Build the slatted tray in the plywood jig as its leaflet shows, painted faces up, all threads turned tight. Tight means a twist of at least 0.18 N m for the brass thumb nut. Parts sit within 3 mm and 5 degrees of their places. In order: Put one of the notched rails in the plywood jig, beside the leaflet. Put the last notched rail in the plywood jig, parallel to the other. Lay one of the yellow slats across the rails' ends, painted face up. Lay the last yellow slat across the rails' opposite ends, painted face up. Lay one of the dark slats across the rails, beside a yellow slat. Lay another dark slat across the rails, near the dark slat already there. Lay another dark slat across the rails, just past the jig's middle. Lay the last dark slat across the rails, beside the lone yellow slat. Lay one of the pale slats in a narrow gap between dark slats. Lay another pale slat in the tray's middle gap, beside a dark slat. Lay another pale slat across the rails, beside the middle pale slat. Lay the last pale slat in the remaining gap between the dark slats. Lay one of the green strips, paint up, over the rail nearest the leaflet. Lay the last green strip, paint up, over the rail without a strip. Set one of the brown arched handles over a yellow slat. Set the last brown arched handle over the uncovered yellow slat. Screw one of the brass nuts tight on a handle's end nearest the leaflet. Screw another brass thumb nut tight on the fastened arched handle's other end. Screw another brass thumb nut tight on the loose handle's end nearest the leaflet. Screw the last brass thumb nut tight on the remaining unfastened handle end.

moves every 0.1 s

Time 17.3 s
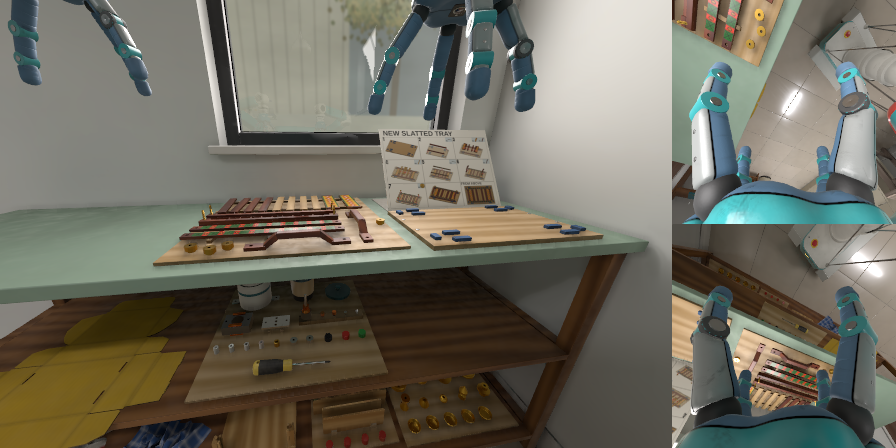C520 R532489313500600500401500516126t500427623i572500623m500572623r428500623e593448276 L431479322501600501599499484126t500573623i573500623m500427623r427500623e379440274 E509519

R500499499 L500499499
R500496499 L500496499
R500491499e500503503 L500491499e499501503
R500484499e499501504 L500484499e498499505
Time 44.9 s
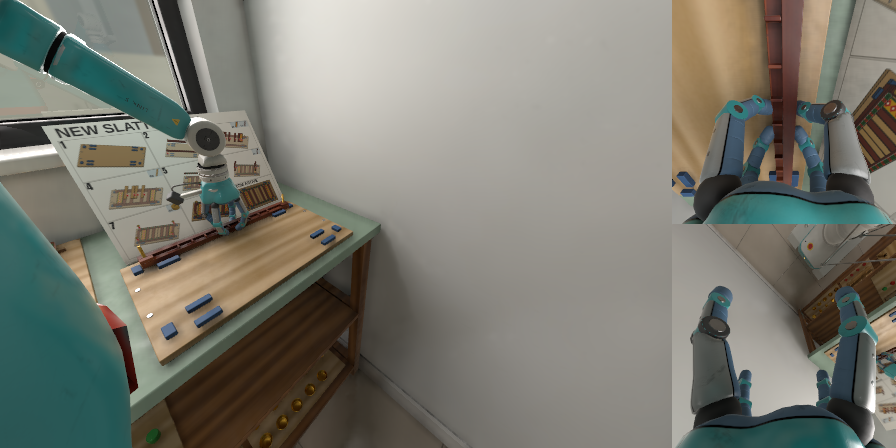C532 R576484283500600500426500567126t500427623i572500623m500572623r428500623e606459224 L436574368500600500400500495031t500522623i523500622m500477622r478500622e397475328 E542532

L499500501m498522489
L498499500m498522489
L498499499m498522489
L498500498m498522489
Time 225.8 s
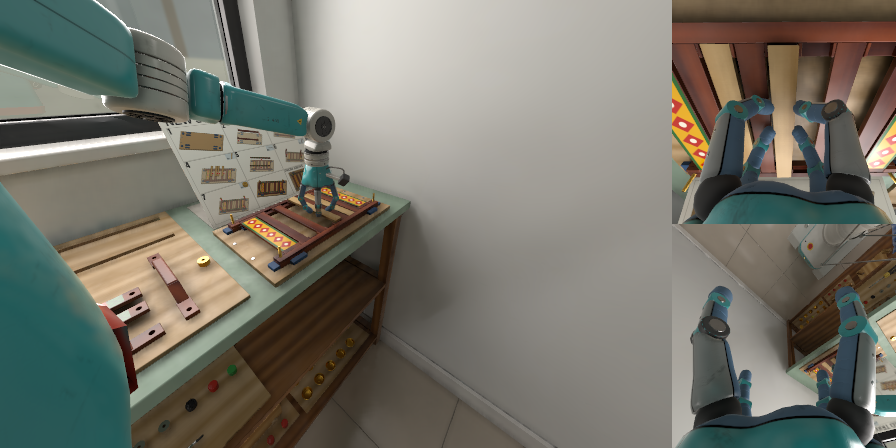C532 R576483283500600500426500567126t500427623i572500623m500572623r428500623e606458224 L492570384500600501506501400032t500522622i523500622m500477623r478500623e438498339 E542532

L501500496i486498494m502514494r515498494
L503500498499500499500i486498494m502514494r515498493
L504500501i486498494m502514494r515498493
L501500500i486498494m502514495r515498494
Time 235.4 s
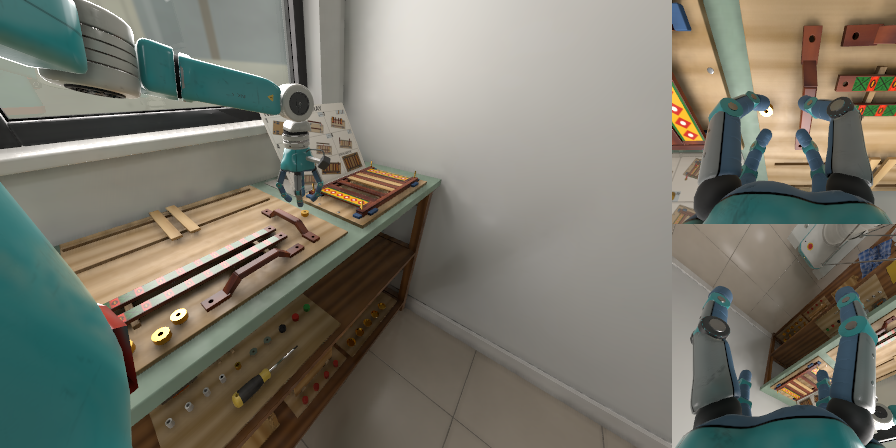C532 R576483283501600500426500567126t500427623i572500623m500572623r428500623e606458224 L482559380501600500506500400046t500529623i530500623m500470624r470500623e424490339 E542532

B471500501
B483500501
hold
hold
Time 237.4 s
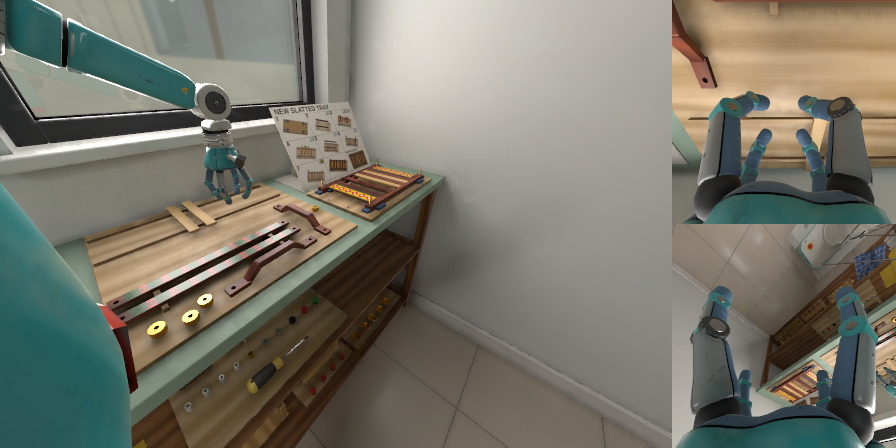C532 R576483283500600500426500567126t500427623i572500623m500572623r428500623e606458224 L433560383500600500506500400046t500529623i530500623m500470624r470500623e397477328 E542532

L441504504
L453509503
L466513502
L481514500
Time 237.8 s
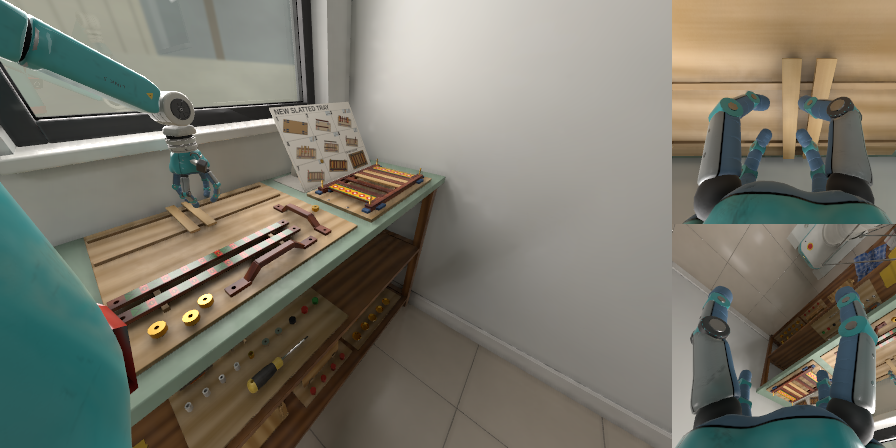C532 R576483283500600500426500567126t500427623i572500623m500572623r428500623e606458224 L413564385501600501506500400046t500529623i530500623m500470624r470500623e392476324 E542532

L493512499
L499507499
L500501500500500501500
hold
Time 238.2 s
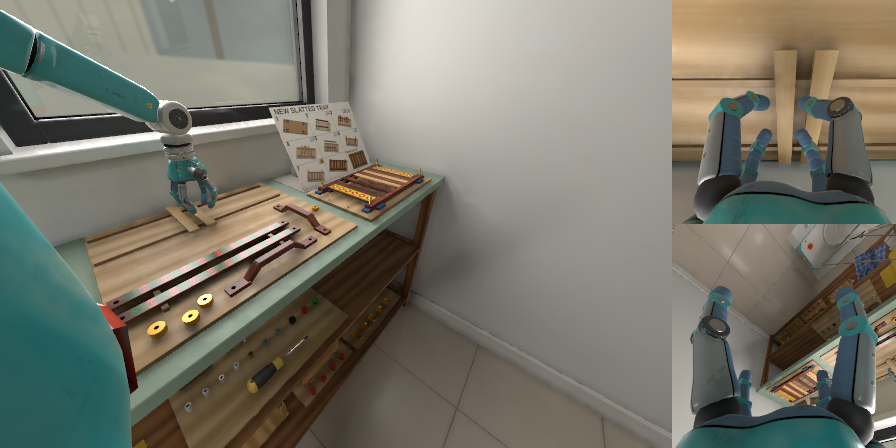C532 R576483283500600500426500567126t500427623i572500623m500572623r428500623e606458224 L411567385500600500506500400046t500529623i530500623m500470624r470500623e393478324 E542532

hold
L499501499
L499503500
L498506501
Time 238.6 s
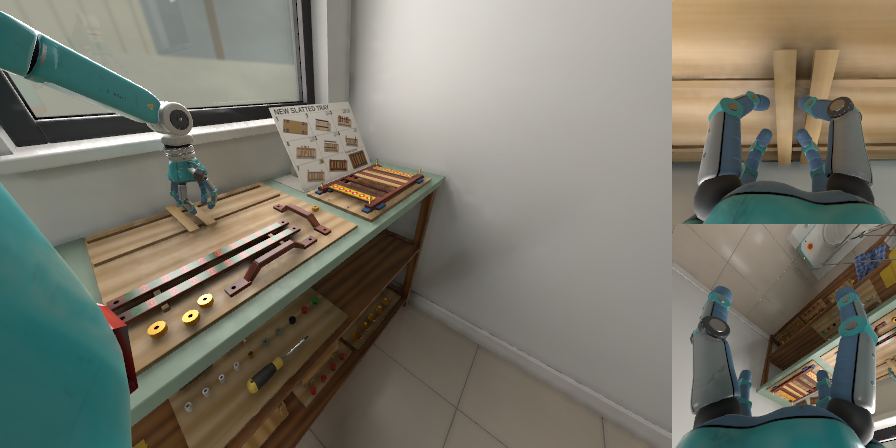C532 R576483283500600500426500567126t500427623i572500623m500572623r428500623e606458224 L411568385500600500506500400046t500529623i530500623m500470624r470500623e393479325 E542532

L498508501
L498510500
L498510500
L499508500
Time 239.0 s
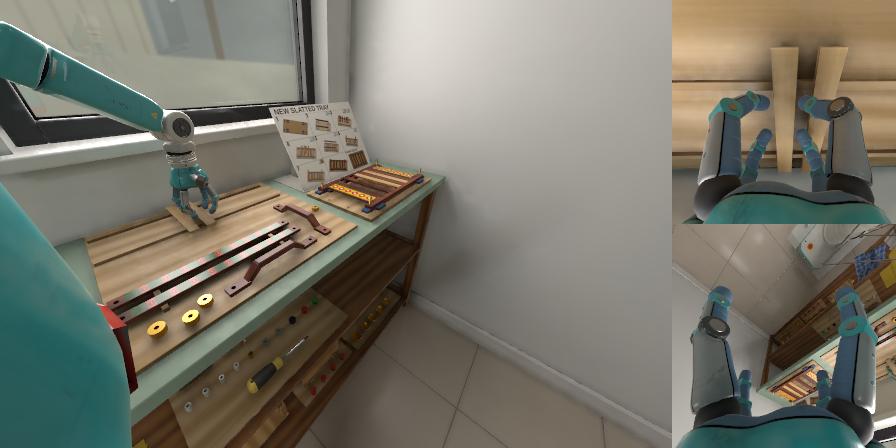C532 R576483283500600500426500567126t500427623i572500623m500572623r428500623e606458224 L410572386500600500506500400046t500529623i530500623m500470624r470500623e394483325 E542532

L499504500
hold
hold
hold
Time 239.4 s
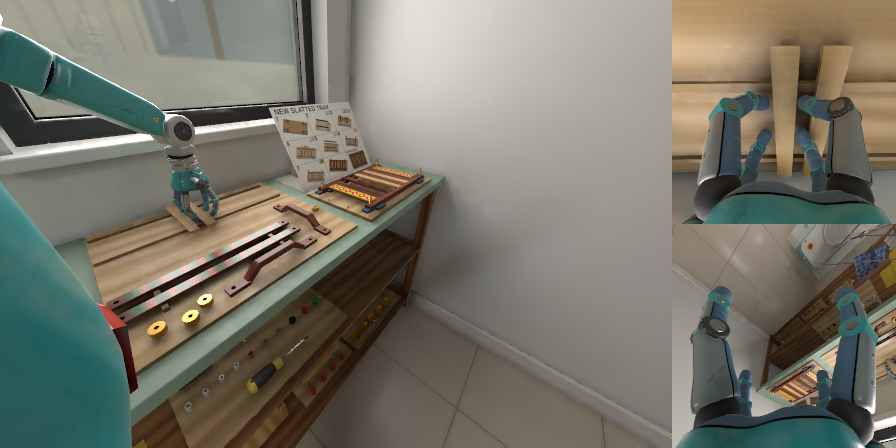C532 R576483283500600500426500567126t500427623i572500623m500572623r428500623e606458224 L410574386500600500506500400046t500529623i530500623m500470624r470500623e394484325 E542532

Lt500495500i495500500m500506500r505500500
hold
Lt500495500i495500500m500506500r506500500
Lt500495500i495500500m500506500r506500500
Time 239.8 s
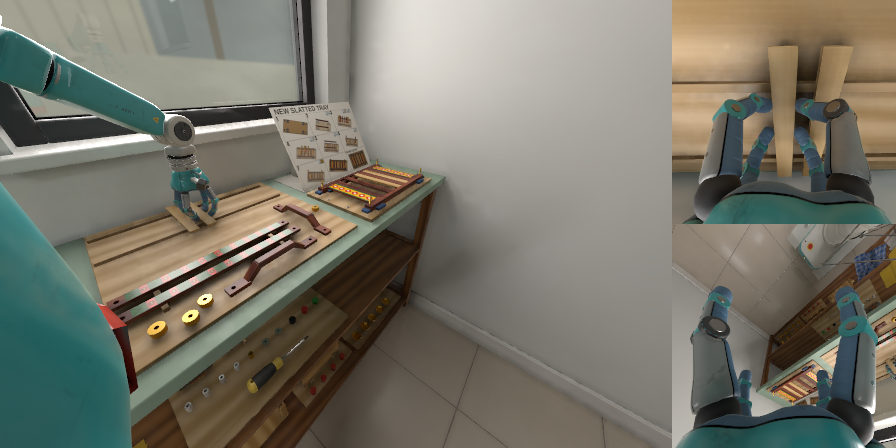C532 R576483283500600500426500567126t500427623i572500623m500572623r428500623e606458224 L410574386500600500506500400037t500525623i526500623m500475624r474500623e394484325 E542532

Lt500499500i498500500m500502500r506500500
Lt500497498i495500498m500507497r506500497
Lt500493497i489500496m500512495r511500495
Lt500489495i485500493m500517492r515500492
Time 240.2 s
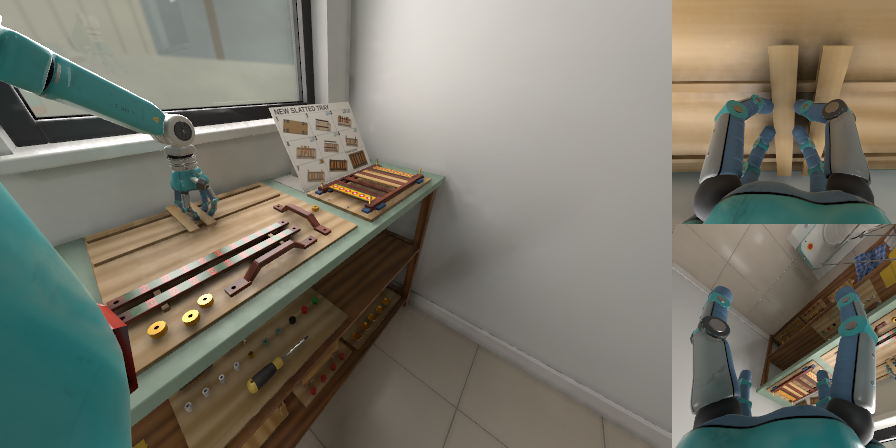C532 R576483283500600500426500567126t500427623i572500623m500572623r428500623e606458224 L410574386500600500506500400033t500523623i524500623m500477623r477500623e394484325 E542532

L500496499i486500494m500515493r514500494
L500491499t500495498i491500496m500511495r510500496
L503481500t500495498i490500496m500512495r512500495
L508469500t500494497i489500495m500513494r513500494
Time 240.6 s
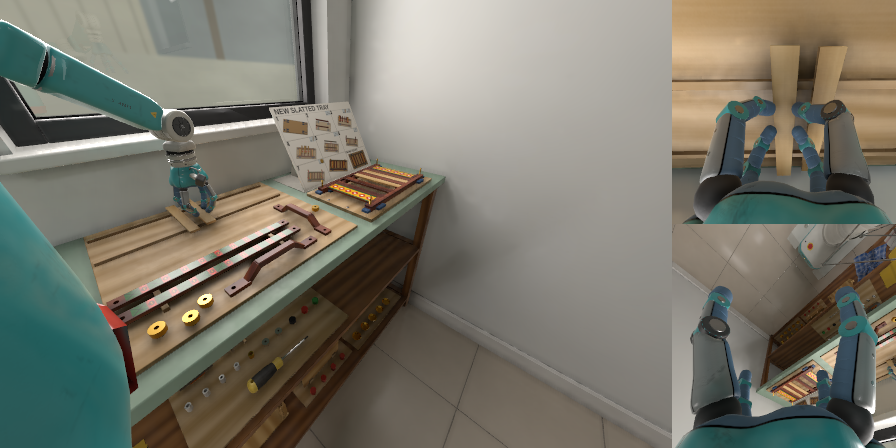C532 R576483283500600500426500567126t500427623i572500623m500572623r428500623e606458224 L410572386500600500506500400029t500521622i521500622m500478623r478500623e394481325 E542532

L523466498500500499500t500493497i488500495m500514494
L544471496
L560481495
L567490495
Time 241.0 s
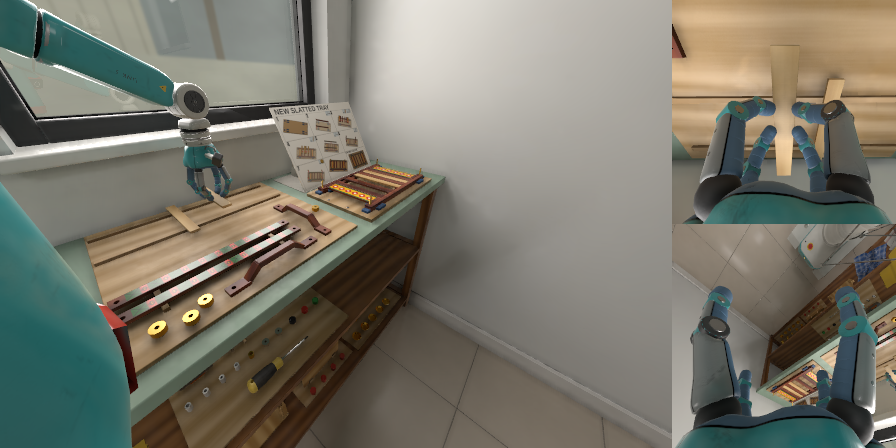C532 R576483283500600500426500567126t500427623i572500623m500572623r428500623e606458224 L427559384500600500506500400029t500521622i521500622m500478623r478500622e395475327 E542532

L569497495
L570499494
L569499494
L567499494
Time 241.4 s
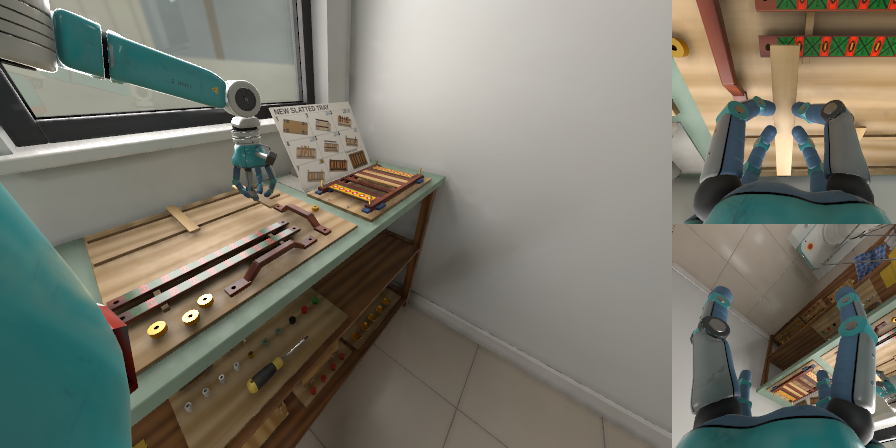C532 R576483283500600500426500567126t500427623i572500623m500572623r428500623e606458224 L457558382500600500506500400029t500521622i521500622m500478623r478500622e407483333 E542532

L561498494
L551498495
L537499496
L524499497
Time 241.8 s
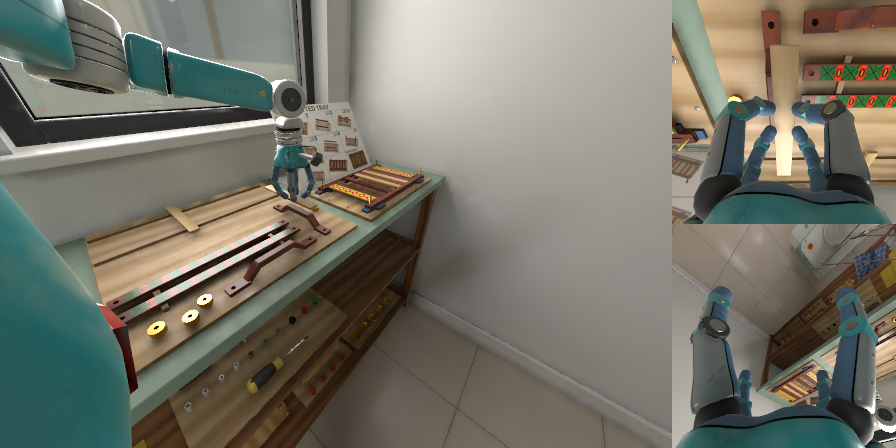C532 R576483283500600500426500567126t500427623i572500623m500572623r428500623e606458224 L479558380500600500506500400029t500521622i521500622m500478623r478500622e421489338 E542532

L512498499
L504499499
hold
hold
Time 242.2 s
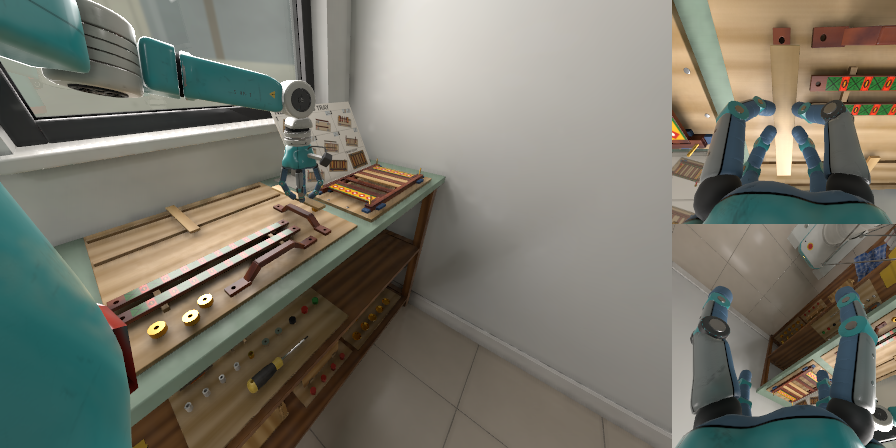C532 R576483283500600500426500567126t500427623i572500623m500572623r428500623e606458224 L483558380500600500506500400029t500521622i521500622m500478623r478500622e424490339 E542532

L499498499
B502500500
B510500500
B522500500
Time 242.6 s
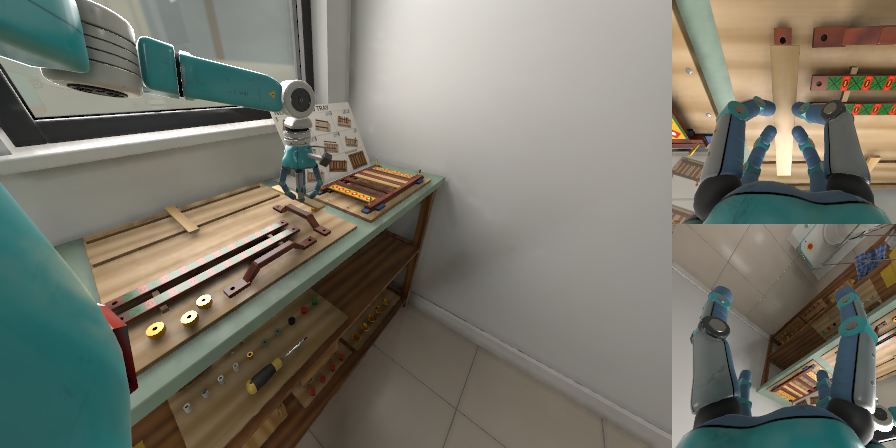C532 R576483283501600500426500567126t500427623i572500623m500572623r428500623e606458224 L483558380501600500506500400029t500521622i521500622m500478623r478500622e424490339 E542532

B534500500
B544500500
B553500500
B560500500
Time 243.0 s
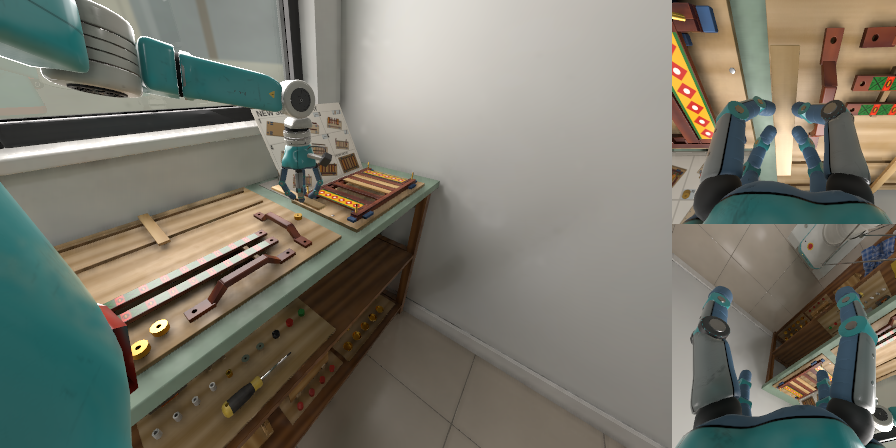C532 R576483283501600500426500567126t500427623i572500623m500572623r428500623e606458224 L482558380501600500506500400029t500521622i521500622m500478623r478500622e424490339 E542532

B564500500
B566500500
B565500501
B562500501
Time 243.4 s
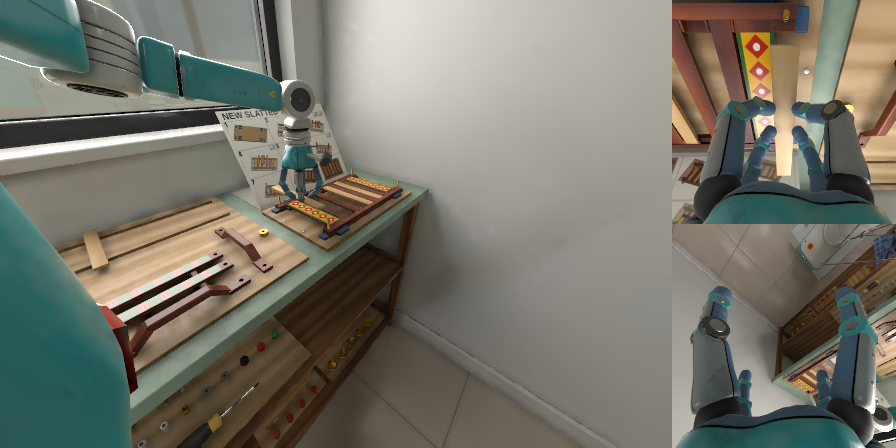C532 R576483283500600500426500567126t500427623i572500623m500572623r428500623e605458223 L482558379500600500506500400029t500521622i521500622m500478623r478500622e423490338 E542532

B557500500
B549500500
B540500500
B529500500
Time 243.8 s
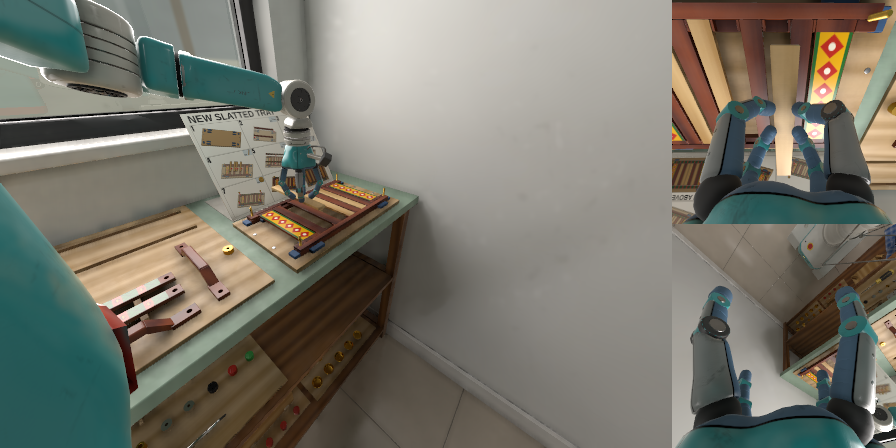C532 R576484283500600500426500567126t500427623i572500623m500572623r428500623e607458225 L482558379500600500506500400029t500521622i521500622m500478623r478500622e424490339 E542532

B517500500
hold
hold
hold
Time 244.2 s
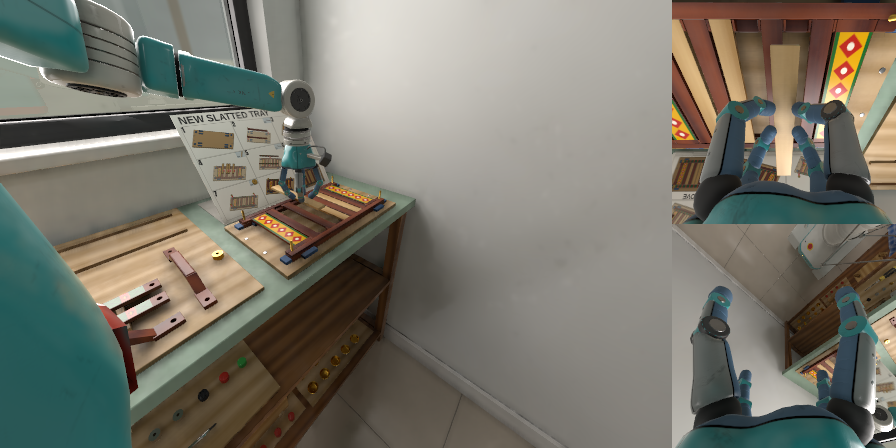C532 R576483283500600500426500567126t500427623i572500623m500572623r428500623e606458224 L482558379500600500506500400029t500521622i521500622m500478623r478500622e424490339 E542532

hold
hold
hold
hold
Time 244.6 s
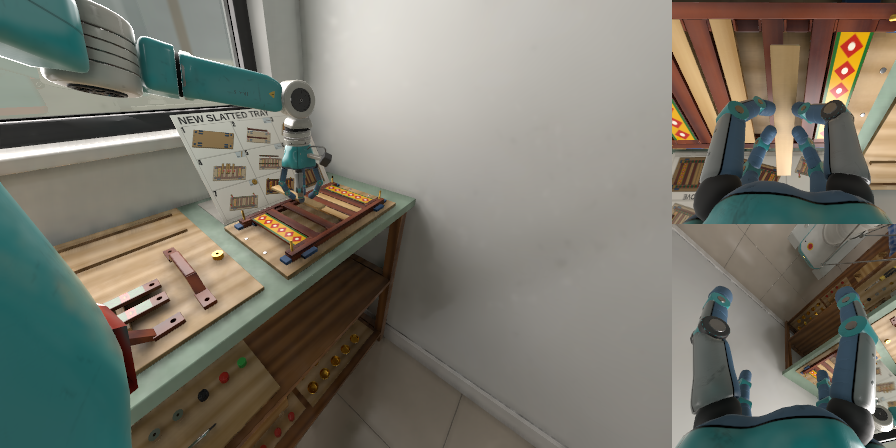C532 R576483283500600500426500567126t500427623i572500623m500572623r428500623e606458224 L482558380500600500506500400029t500521622i521500622m500478623r478500622e424490338 E542532

L504498501 B500500500
L510499503
L519501506
L525503508
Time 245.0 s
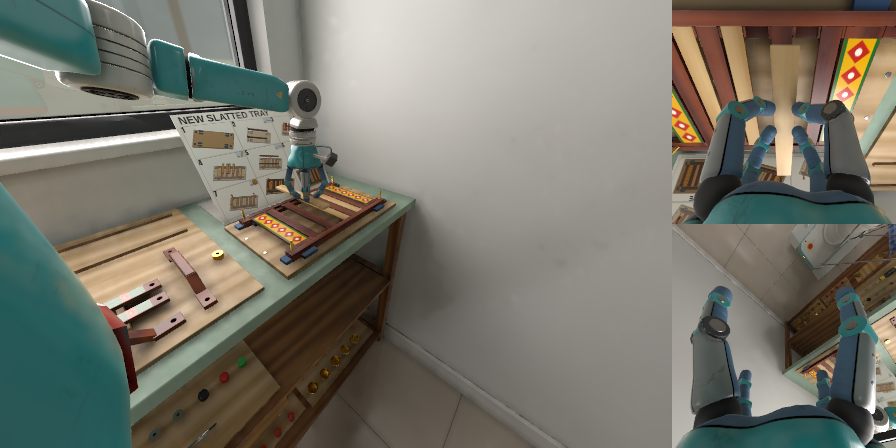C532 R576483283500600500426500567126t500427623i572500623m500572623r428500623e606458224 L487558381500600500506500400029t500521622i521500622m500478623r478500622e428491339 E542532

L522513507501500500500
L513522504
L505521501
L501513500
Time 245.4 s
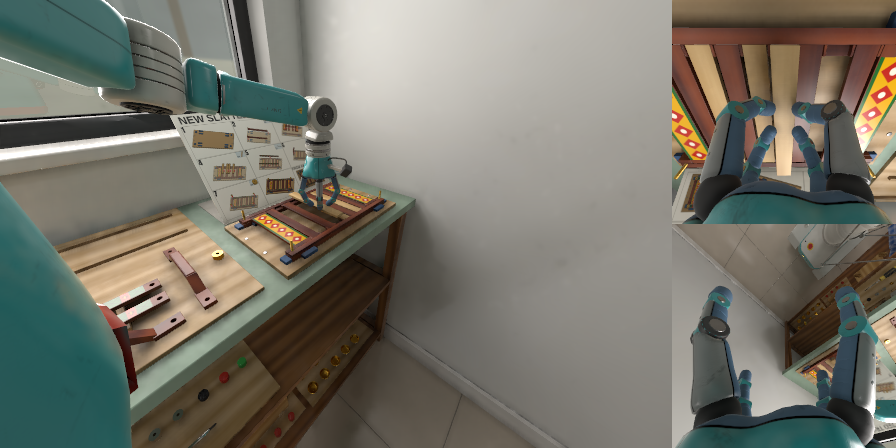C532 R576483283500600500426500567126t500427623i572500623m500572623r428500623e606458224 L494566383500600500506500400029t500521622i521500622m500478623r478500622e438496339 E542532

L499505499
hold
hold
L499499500
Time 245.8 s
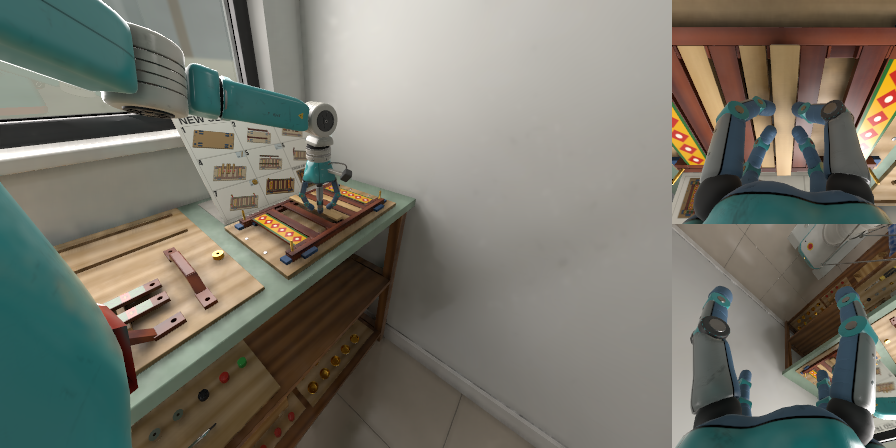C532 R576483283500600500426500567126t500427623i572500623m500572623r428500623e606458224 L494568383500600500506500400029t500521622i521500622m500478623r478500622e438497339 E542532

L498500500
L498502500501499501500
L499504500
L500504500
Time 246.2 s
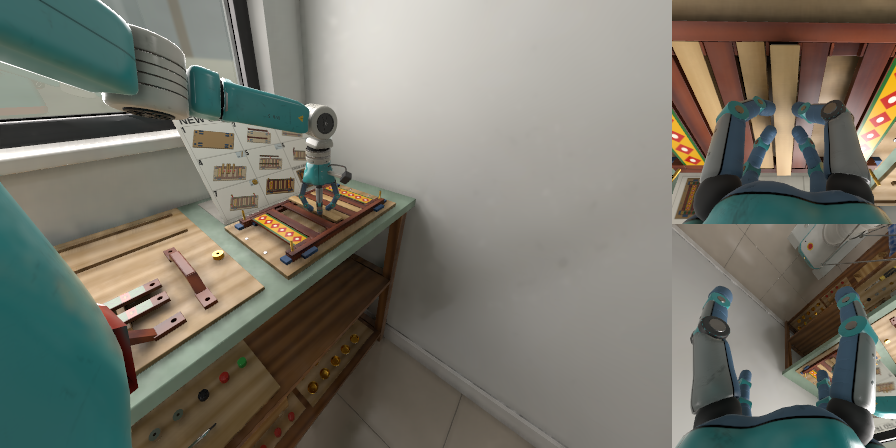C532 R576483283500600500426500567126t500427623i572500623m500572623r428500623e606458224 L493569384499600501507501400029t500521622i521500622m500478623r478500622e438497339 E542532

L500502500
L500500500
L499499499
L498498498
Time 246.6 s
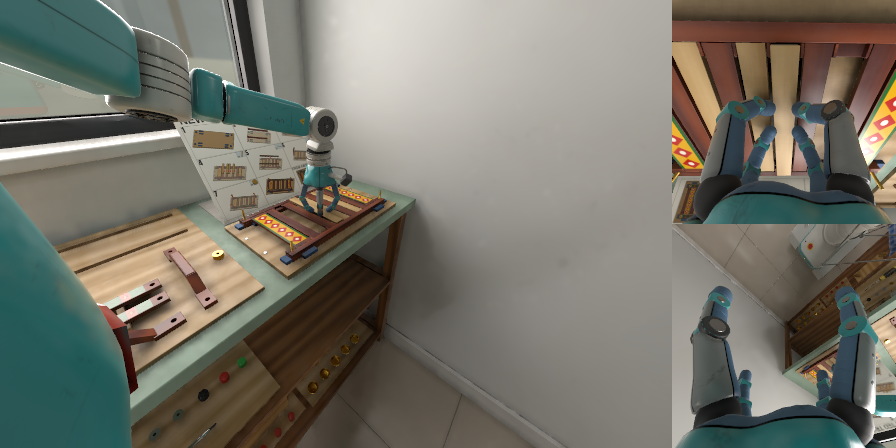C532 R576483283500600500426500567126t500427623i572500623m500572623r428500623e606458224 L493570384499600501507501400029t500521622i521500622m500478623r478500623e439498339 E542532

L499498497499500500500
L501498498499500499500
hold
L501499500
